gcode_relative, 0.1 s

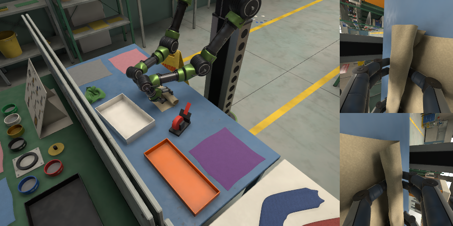R 460 -56 32, -87 3 -49, -49 -2 87, 11, tips 0 -14 143, 12 14 146, -12 13 146. L 466 68 32, -86 4 -50, 50 1 -86, 20, tips 0 18 144, 12 -19 146, -12 -19 146. Base. Camera 1062 915 944, -40 -57 -72, -80 60 -3

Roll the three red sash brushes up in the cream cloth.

T1 G91 G1 X-0.2 Y-0.2 Z-0.3 A0.0 B0.3 C0.0 S0.5
T2 G91 G1 X-0.3 Y0.6 Z0.0 A0.0 B0.0 C0.0 S5.1
T2 M100 (index) 0.0 1.0 0.6
